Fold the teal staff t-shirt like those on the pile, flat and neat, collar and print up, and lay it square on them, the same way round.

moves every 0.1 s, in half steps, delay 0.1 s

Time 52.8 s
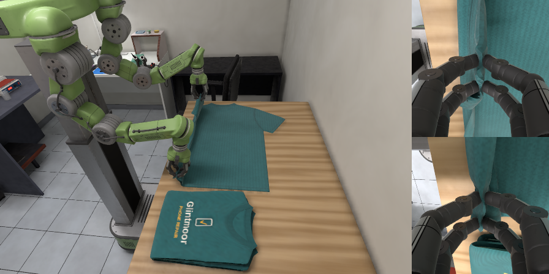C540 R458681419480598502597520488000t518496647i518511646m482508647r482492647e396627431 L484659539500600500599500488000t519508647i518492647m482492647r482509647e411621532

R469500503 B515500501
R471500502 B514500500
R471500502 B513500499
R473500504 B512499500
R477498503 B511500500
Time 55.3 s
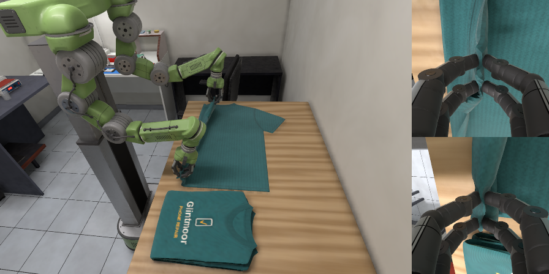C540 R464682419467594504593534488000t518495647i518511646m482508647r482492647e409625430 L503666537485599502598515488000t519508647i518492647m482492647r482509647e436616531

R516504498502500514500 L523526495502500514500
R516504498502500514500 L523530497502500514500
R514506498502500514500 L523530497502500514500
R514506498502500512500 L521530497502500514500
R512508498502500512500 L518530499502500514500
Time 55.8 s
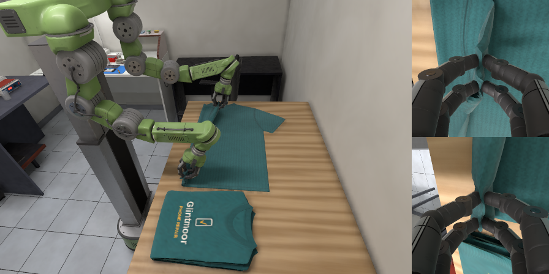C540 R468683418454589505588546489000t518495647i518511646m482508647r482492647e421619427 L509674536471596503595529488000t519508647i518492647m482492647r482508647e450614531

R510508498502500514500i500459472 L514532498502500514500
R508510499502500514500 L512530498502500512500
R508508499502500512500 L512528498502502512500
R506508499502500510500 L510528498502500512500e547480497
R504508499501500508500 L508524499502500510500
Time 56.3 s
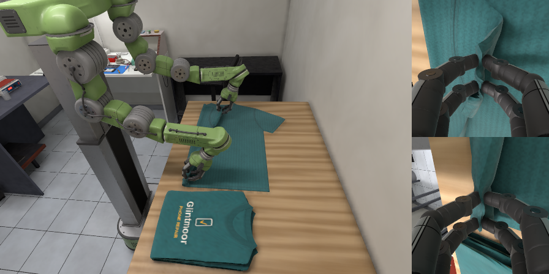C540 R471686418443582507581557490000t518495647i518511646m482507647r482492647e432616426 L513682535458591505590542488000t519508647i518492647m482492647r482508647e463612531

R502508498501500508500 L504520499501500508500
R502504498501500506500 L502516498501500506500
R500502500 L500510500
hold
R498498500500500500500
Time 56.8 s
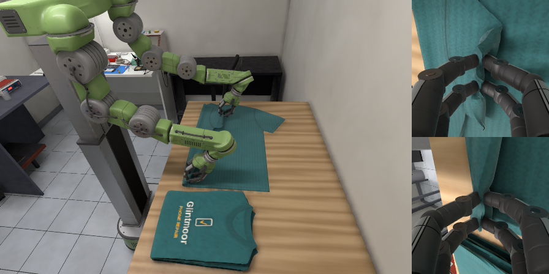C540 R472687418439579508578561490000t518495647i518511646m482507647r482492647e436616425 L515686535453588506587547489000t519508647i518492647m482492647r482508647e469610530

hold
R498498500
hold
hold
hold
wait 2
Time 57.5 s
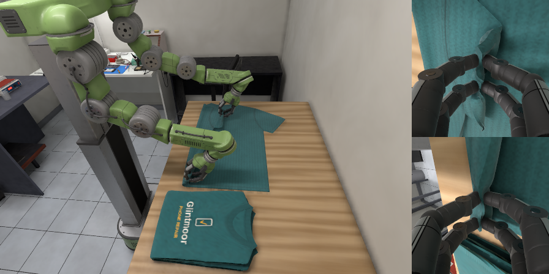C540 R472687418439579508578561490000t518495647i518511646m482507647r482492648e436616425 L514686535454588506588547489000t519508647i518492647m482492647r482508647e469610530

hold
R500500500t500527481i500463476m500461472r500538472 L500500500t500473483i500539472m500537473r500461472
R504502499t500509492i500481490m500481488r500519487 L502504498t500490493i500519488m500518488r500481488
R506502499t500488498i500505499m500508498r500493497e517494496 L502506498t500510499i500493498m500492498r500507498
R506500499t500480500i500515501m500519500r500483499e517490496 L500506498t500517500i500482500m500483500r500517500
Rt500480500i500520502m500522501r500481500 L500502500t500519501i500479501m500480501r500520501
R498500500t500487501i500516502 Lt500512501i500484501m500485501
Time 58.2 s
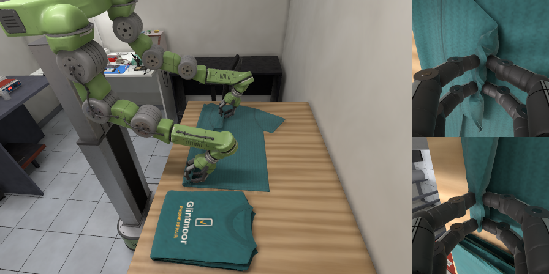C540 R473688417439579508578561490020t518481646i518517645m482516646r482483645e438615425 L515688535453588506588547489019t519519646i518484646m482483646r482516646e470610530

Rt500496500i500506501m500506501r500494501 Lt500504500i500494500m500494500r500506500
Rt500501500r500500501 Lt500499500
Ri500498500m500498500 Li500501500m500501500r500499500
Rt500501500
Ri500499500 Lt500499500i500502500r500499500
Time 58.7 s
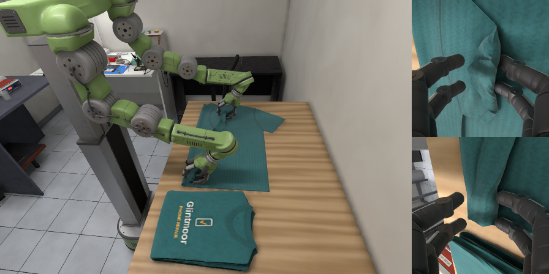C540 R473688417439579508578561490035t518474646i518526646m482526647r482474647e438615425 L516688535453588506588547489035t519525646i518474646m482474646r482526646e470610530

Lt500495498i500508498m500507498r500492498
Lt500491497i500514496m500513496r500486496
Lt500492498i500511497m500512497r500488497
Lt500496500i500505499m500505500r500495499
Li500499501m500499501r500501501
Li500498502m500497502
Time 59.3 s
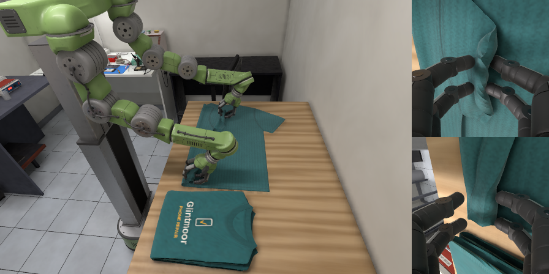C540 R473688417439579508578561490035t518474646i518526646m482526646r482474647e438615425 L516688535453588506588547489016t519517645i518485644m482484644r482515644e470610530

Lt500501501i500497502r500503502
Lm500498501
Lt500501501i500498501m500498501r500502501
R500500500499500494500 L500498500499500494500t500503501i500496501m500496501r500503501
R502500498498500488500 L502500500498500490500t500507501i500492501m500493501r500507501
R502500500498500484500e475510504 L502502498498500488500t500509501i500490501m500491501r500510501
R504500499497500481500e475506504 L506500499498500486500
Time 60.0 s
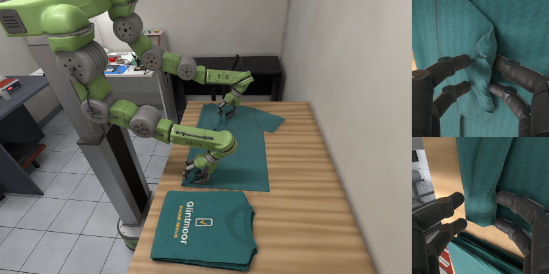C540 R474688417444582507582557490035t518474646i518526646m482526646r482474647e434617425 L517688535458591505590543488028t519522646i518478646m482478646r482521646e467612531

R508500499497502479500 L510500500498500484500
R512502500497500477500e473514504 L512502498499500482500
R514502498497500477500e471514504 L514502498499500482500
R517502496498500475500e471516504 L517502496497500479500
R519502497496500473500 L521502497497500479500
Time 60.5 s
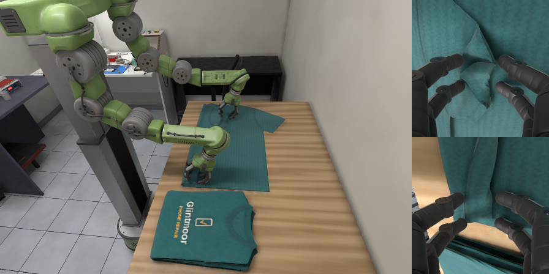C540 R478689417461592505591539488035t518474646i518526646m482526646r482474647e426620427 L521689534473596504595528488039t519528647i518472647m482473647r482528647e460618531

R523502497496500471500 L525502496497500479500
R527502496496500471500 L529502496497500479500
R531504495496500473500 L531504495497500479500
R535502495498500475500 L533500495497500481500
R537498496497500477500 L531498495498500486500
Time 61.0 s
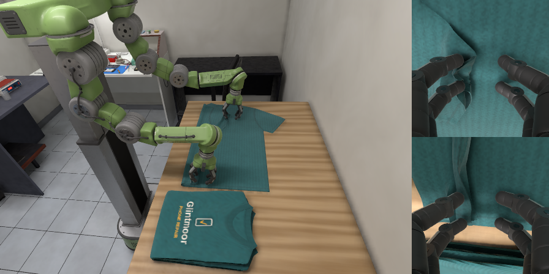C540 R486690416485599502598515487035t518474646i518526646m482526646r482474647e419626428 L529690533491600501599509487039t519528647i518472647m482473647r482528647e458621531

R539496496497500481500 L531496497500500488500
R539496494498500486500 L529494496499500492500
R539494494500500490500 L529492496499500494500
R537492496499500492500 L527490496499500494500
R533488495 L525486496
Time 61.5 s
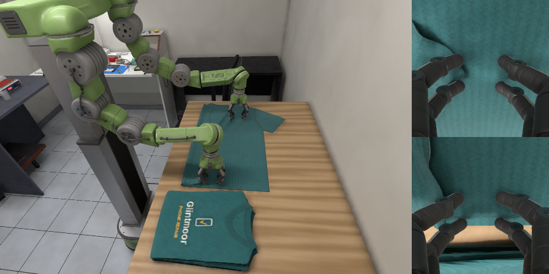C540 R499689414499600500599501487035t518474646i518526646m482526646r482474647e423627427 L539689532499600500599501487039t519528647i518472647m482473647r482528647e462619531

R531480497 L525478498
R529472496 L523474497
R527468496 L521470497
R525466496 L519466497
R521466497 L516466498
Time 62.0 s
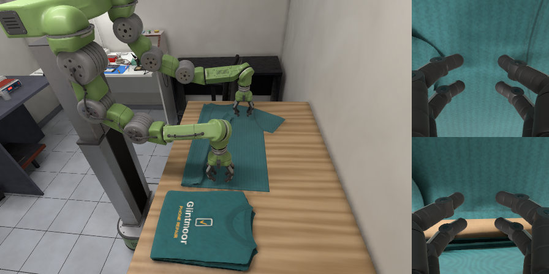C540 R506683413500600500599500487035t518474646i518526646m482526646r482474647e431623426 L545683531500600500599500487039t519528647i518472647m482473647r482528647e468614530

R518466499 L514466498
R514470498 L512470498
R509480497 L506480499
hold
R498498500
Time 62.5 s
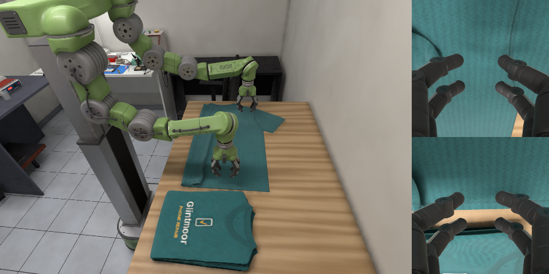C540 R511677413500600500599500487035t518474646i518526646m482526646r482474647e435620425 L549677531500600500599500487039t519528647i518472647m482473647r482528647e471611530

hold
L496498499
hold
R498496500e504506499
Re506514499 L498496500e504508501
Re506520499 Le504516501
Re508522499 Le506520499
